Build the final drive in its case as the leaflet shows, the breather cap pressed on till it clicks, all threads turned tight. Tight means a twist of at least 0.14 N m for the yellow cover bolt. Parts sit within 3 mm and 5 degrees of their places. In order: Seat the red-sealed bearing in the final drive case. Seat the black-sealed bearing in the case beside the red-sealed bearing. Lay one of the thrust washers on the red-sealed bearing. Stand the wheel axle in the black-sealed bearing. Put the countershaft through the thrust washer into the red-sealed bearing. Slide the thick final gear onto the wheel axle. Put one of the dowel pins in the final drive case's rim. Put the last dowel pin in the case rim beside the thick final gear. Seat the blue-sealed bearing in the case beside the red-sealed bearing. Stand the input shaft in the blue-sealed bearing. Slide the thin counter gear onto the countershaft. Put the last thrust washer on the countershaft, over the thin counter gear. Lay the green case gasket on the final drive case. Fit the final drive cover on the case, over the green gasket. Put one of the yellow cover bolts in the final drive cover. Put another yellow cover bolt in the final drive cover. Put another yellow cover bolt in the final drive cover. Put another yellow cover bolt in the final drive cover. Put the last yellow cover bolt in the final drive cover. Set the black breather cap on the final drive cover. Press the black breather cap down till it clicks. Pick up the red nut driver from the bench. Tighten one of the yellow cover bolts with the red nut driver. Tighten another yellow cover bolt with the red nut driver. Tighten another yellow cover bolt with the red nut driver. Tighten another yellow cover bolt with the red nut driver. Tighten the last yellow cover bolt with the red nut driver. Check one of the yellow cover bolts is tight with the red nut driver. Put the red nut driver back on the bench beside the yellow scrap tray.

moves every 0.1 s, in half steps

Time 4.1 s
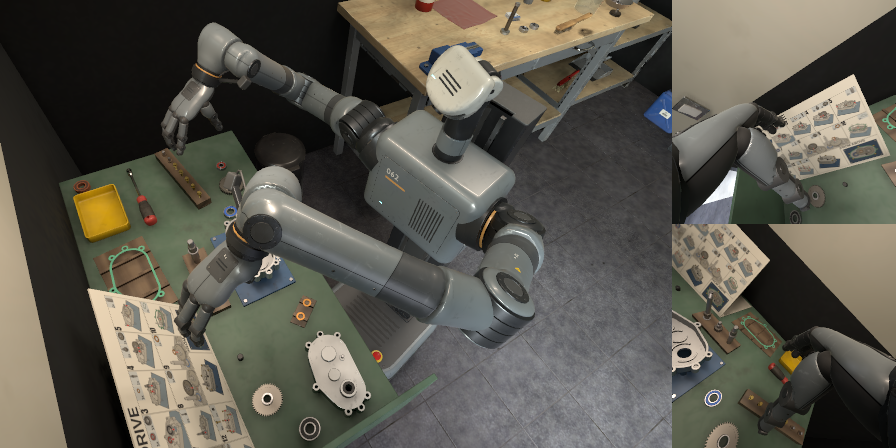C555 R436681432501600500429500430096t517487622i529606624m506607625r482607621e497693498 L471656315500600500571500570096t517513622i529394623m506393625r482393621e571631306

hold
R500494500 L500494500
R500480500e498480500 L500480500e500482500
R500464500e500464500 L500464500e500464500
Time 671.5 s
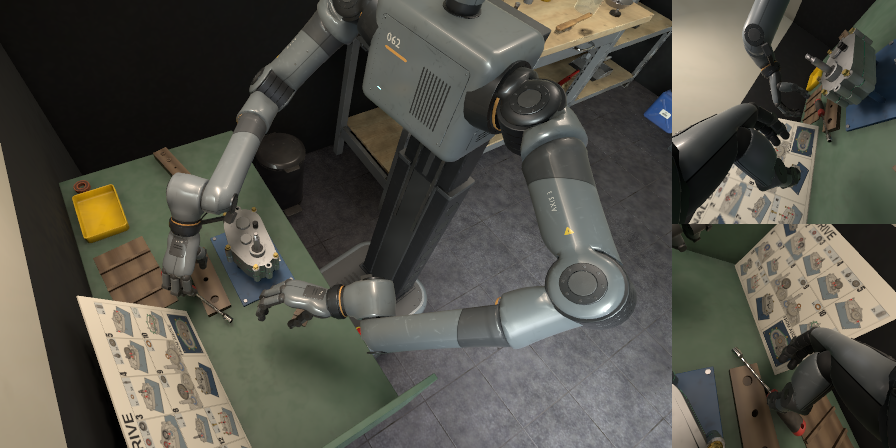C555 R442721357506599509468511406048t517515624i526579625m506579625r485579621e480662458 L495706330454586480585537463046t517484624i526422624m506422624r485422621e598615307

R467546512504532502500 L509514489518476479500e494496500
R471540512504528502500 L507512492516476479500
R475534510502522502500 L505512492516474477500
R481526507502516502500 L505514490518474477500
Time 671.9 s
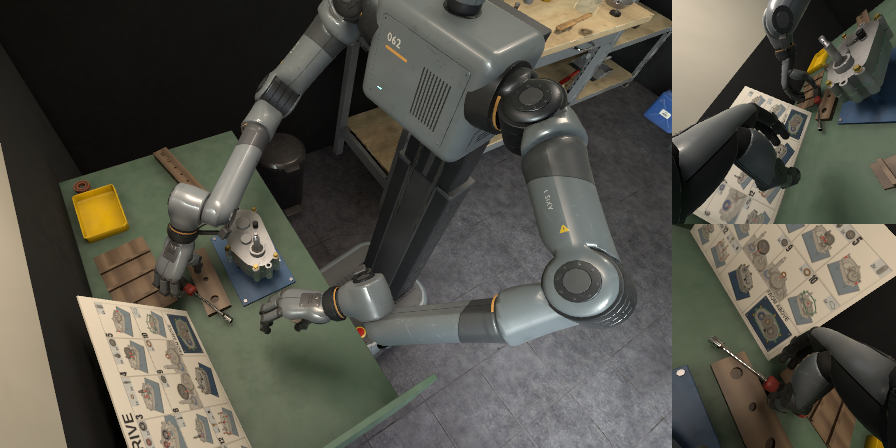C555 R436730359507599510448513415048t517515624i526579625m506579625r485579621e483664455 L497710328473595485596525485046t517484624i526422624m506422624r485422621e595612306

R490516503502512502500 L505514488516474477500
R496508502 L507514488516476477500
L509514489516476479500
L509514489513478483500
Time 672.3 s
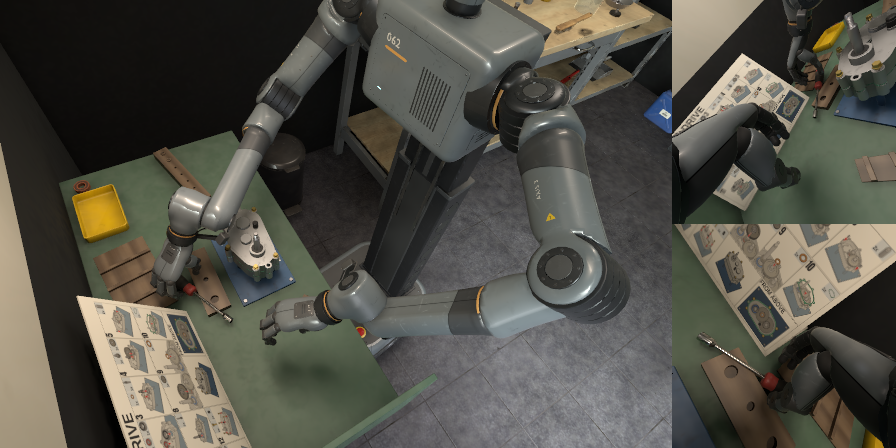C555 R434732360507599511444513418048t517515624i526579625m506579625r485579621e483665453 L499713326491599495599509505046t517484624i526422624m506422624r485422621e587606306

L507510490509484487500
L504508494507488488500
L502504496505492492500e476482504
L500502498502496496500
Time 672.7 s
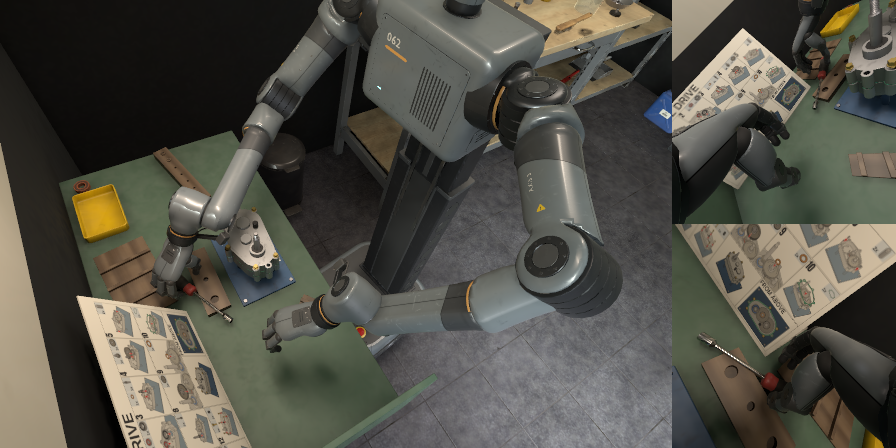C555 R434732360507599511444513418048t517515624i526579625m506579625r485579621e483665453 L501715325500600500599500515046t517484624i526422624m506422624r485422621e582602306

hold
hold
hold
R500512500t500501500i500499500r500497500
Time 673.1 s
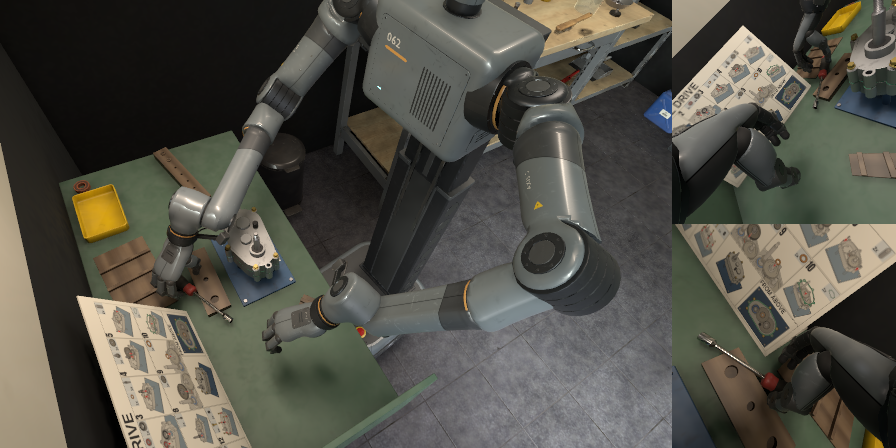C555 R434733360507599511444513418048t517515624i526579625m506579625r485579621e483665453 L501715325500600501599499516046t517484624i526422624m506422624r485422621e581602307

R500524500t500507500i500496500m500498500r500496500
R500530500t500502500i500498500r500498500
R500530500t500505500i500497500r500498500
R500526500t501515497i499491499m500494499
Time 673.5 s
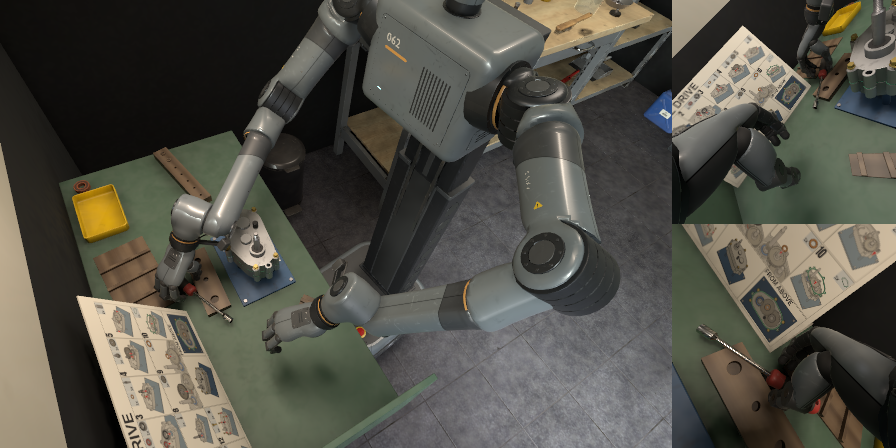C555 R434739360507599511444513418041t517519624i526576625m506577624r485576621e484665451 L501715325500600501599499516046t517484624i526422624m506422624r485422621e581602307

R500520500t500502500i500499500m500499500
R500516500t500497500i500501500m500499500
R500512500
R500506500i500501500
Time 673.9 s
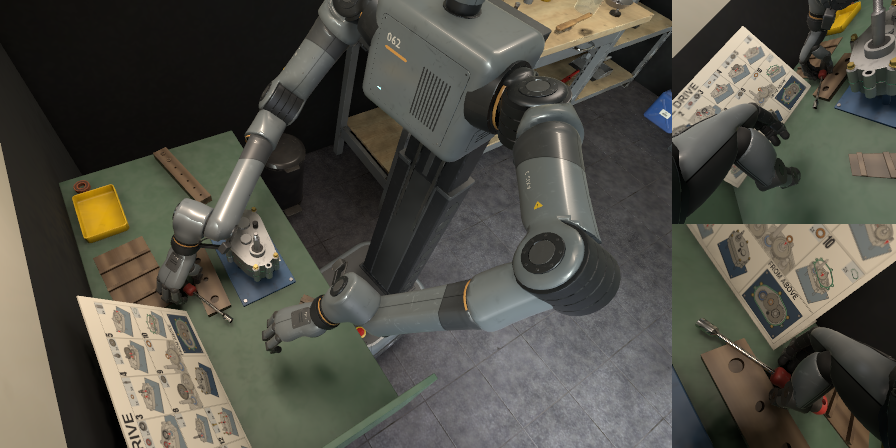C555 R434742360507599511444513418039t517520623i526575624m506576624r485575621e485665450 L501715325500600501599499516046t517484624i526422624m506422624r485422621e581602307

R500502500t500498500
hold
Rt500505500i500495500m500495500r501494500
Rt500510500i499490500m500489500r501488500
Rt500511500i499489500m500488500r501488500
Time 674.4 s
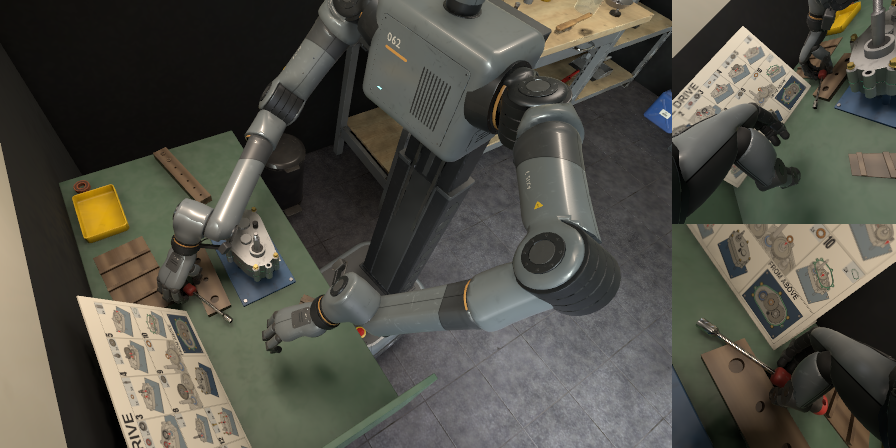C555 R434742360507599511444513418029t517523624i525569625m506569625r486568622e485665449 L501715325500600501599499516046t517484624i526422624m506422624r485422621e581602307

Rt500511500i499489500m500488500r501489500
Rt500510500i500501500m500495500r500502499
Rt500506498i500496498m500499499r500498499
Rt502521493i499488496m500496497r500496499
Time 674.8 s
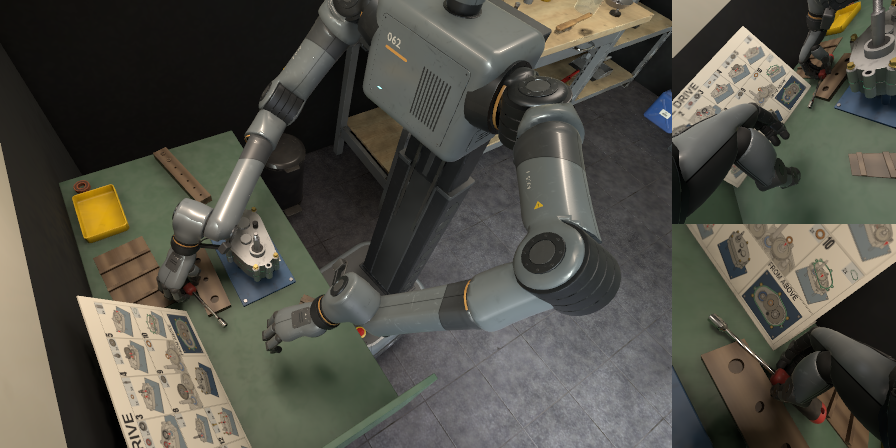C555 R434742360507599511444513418022t517527624i525566624m506564625r486564621e485665449 L501715325500600501599499516046t517484624i526422624m506422624r485422621e581602307

Rt504533485i498480493m500491495r500496499
R500502500t505537483i498478492m500489495r500495498
R500496500t505537483i498477491m500488495r500494498
R500492500r500495498
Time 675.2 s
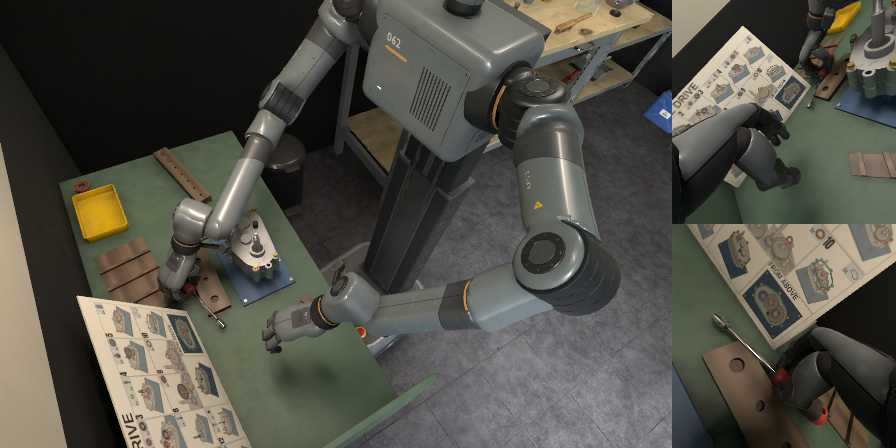C555 R434742360507599511444513418018t517529623i525565624m506563624r486563621e485665450 L501715325500600501599499516046t517484624i526422624m506422624r485422621e581602307

R498486500t504530488i498480493m500490496r500496499
R500482502t503525491i499482494m500491497
R502476504r500497499
R504470506
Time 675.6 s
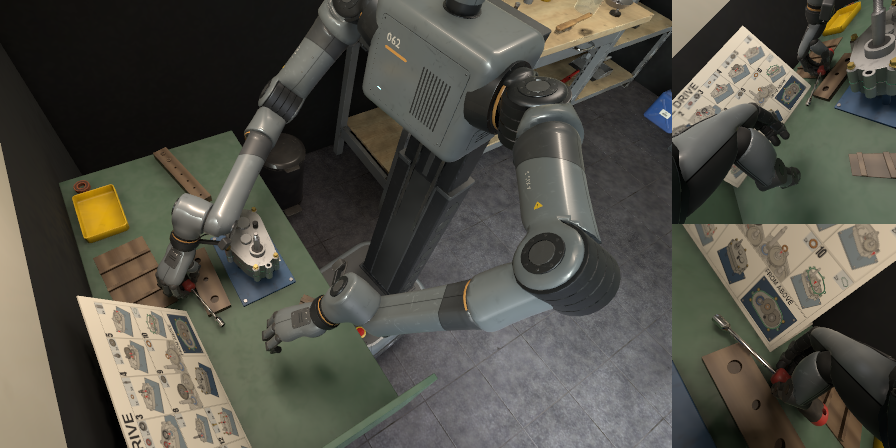C555 R434737360507599511444513418019t517529623i525565625m506563624r486563621e485665452 L501715325500600501599499516046t517484624i526422624m506422624r485422621e581602307

R504468506t503529488i498480493m500490496
R503468508t504533486i498479492m500489495r500496499
R504468506t504536484i498477491m500488495
R502476506i498476491
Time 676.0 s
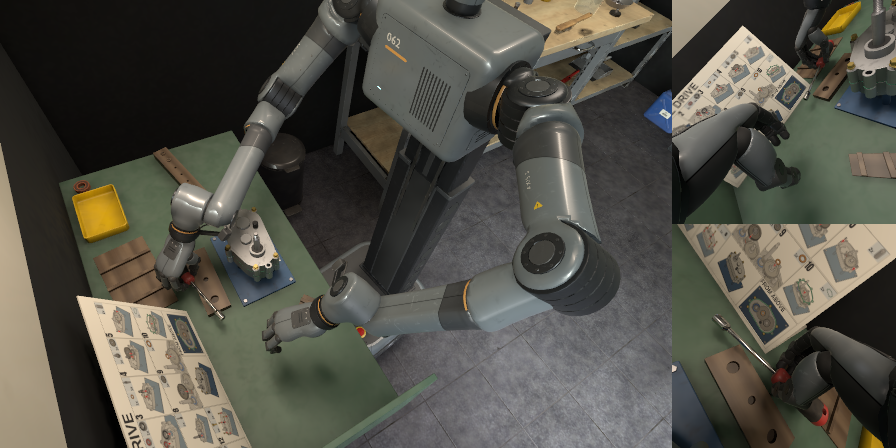C555 R435731362507599511444512418018t517529623i525565625m506563624r486562621e484665456 L501715325500600501599499516046t517484624i526422624m506422624r485422621e581602307

R502488502
Rr500495499
hold
Rt504535485i498478491m500489495
hold
Rt504533486i498479492m500489496
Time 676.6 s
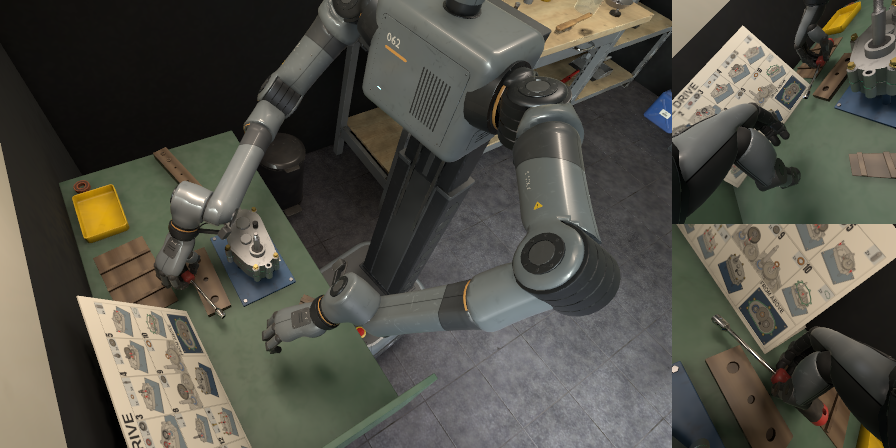C555 R435730362507599511444513418018t517529623i525565625m506563624r486562621e484665456 L501715325500600501599499516046t517484624i526422624m506422624r485422621e581602307

R502492500498498502500
R506486500497494508500
R508478503497490512500t504532486
R512468501497486516500m500490495
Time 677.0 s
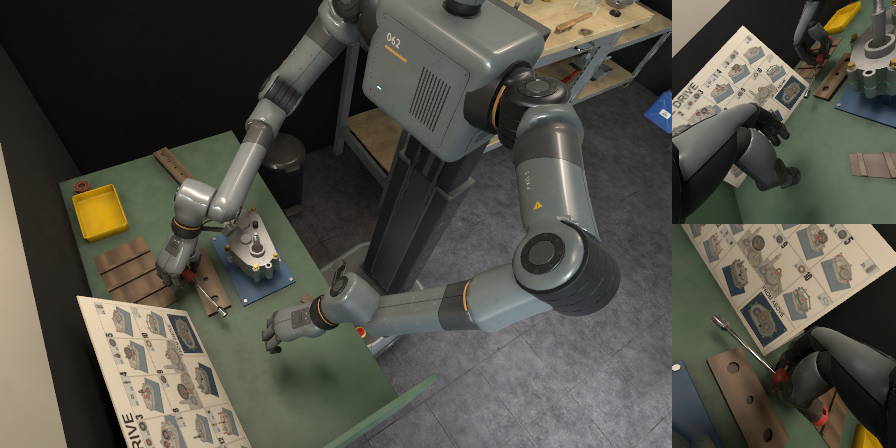C555 R436727362501600509447509416019t517529623i525564625m506563625r486562621e484666459 L501715325500600501599499516046t517484624i526422624m506422624r485422621e581602307

R514460501496482522500t504532487i498480492
R516454501496480526500
R518452503494478526500
R520450503494476528500
